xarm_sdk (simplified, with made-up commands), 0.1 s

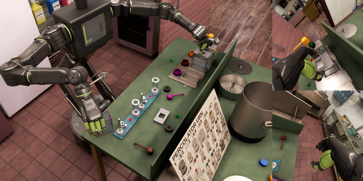R 541 -397 264, 1 0 -100, 93 -37 1, 50, tips 15 14 124, 21 79 125, 4 80 125, -12 80 122, -27 82 109. L 563 453 148, -1 1 -100, 11 -99 -1, 52, tips 15 -13 125, 24 -80 125, 6 -80 125, -10 -42 56, -22 -42 51. Base. Camera 1033 -721 1066, -45 52 -73, 76 65 -1
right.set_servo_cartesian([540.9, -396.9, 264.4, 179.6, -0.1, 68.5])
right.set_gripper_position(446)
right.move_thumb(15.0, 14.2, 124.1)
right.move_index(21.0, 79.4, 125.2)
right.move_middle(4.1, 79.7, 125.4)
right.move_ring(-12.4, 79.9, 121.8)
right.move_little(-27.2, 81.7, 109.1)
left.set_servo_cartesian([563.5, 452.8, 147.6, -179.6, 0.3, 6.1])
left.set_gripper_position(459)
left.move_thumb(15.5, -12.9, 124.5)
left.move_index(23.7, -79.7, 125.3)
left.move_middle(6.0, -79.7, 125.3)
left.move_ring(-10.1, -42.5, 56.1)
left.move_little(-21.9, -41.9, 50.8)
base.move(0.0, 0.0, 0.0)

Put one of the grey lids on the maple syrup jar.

right.set_servo_cartesian([541.0, -396.8, 264.3, 179.7, -0.1, 68.5])
right.set_gripper_position(448)
right.move_thumb(15.1, 14.8, 124.5)
right.move_index(20.9, 79.7, 125.2)
right.move_middle(4.0, 79.5, 125.4)
right.move_ring(-12.5, 80.6, 121.7)
right.move_little(-27.1, 81.8, 109.1)
left.set_servo_cartesian([562.4, 452.2, 147.5, -179.6, 0.3, 6.1])
left.set_gripper_position(327)
left.move_thumb(16.3, -23.4, 123.6)
left.move_index(22.8, -74.6, 125.4)
left.move_middle(5.6, -74.7, 124.3)
left.move_ring(-10.6, -42.0, 56.7)
left.move_little(-21.2, -41.1, 51.5)
base.move(0.0, -0.2, 0.0)
